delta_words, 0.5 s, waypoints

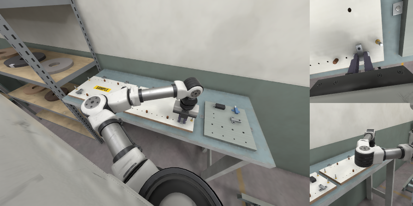R 148 476 332, 0 100 1, 94 0 -34, 15. Base. Head 28 46. Camera 493, 0 72 70, 100 0 0

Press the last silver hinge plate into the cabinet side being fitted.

R up 2 tipnear 1 open 14 B500500500
